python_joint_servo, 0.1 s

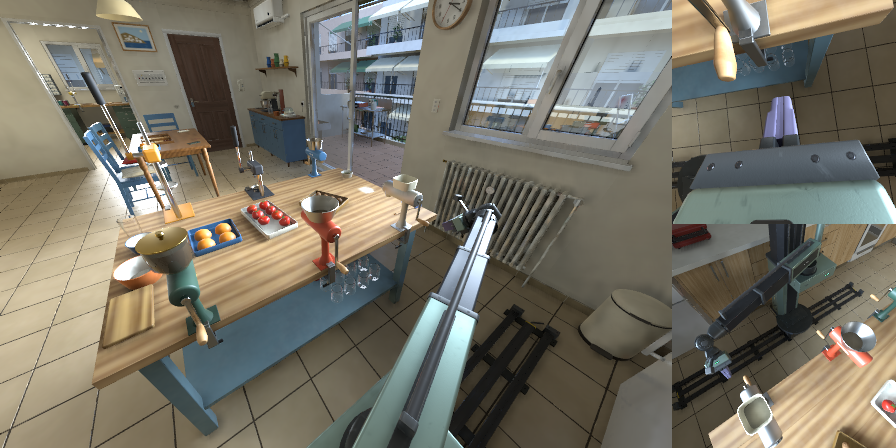R joints 73 198 204 44 -78 -78, 414 -768 884, 72 -1 -70, -1 -100 0, 0. Torso joints 541. Base. Camera 27 118 1442, 68 -49 -55, -58 -81 0
arm.servo_j([1.277, 0.198, 0.204, 0.776, -1.353, -1.353])
arm.gripper.move(0.000)
torso.move(0.541)
base.move(0.000, 0.000, 0.000)

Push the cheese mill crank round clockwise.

arm.servo_j([1.254, 0.192, 0.198, 0.807, -1.327, -1.347])
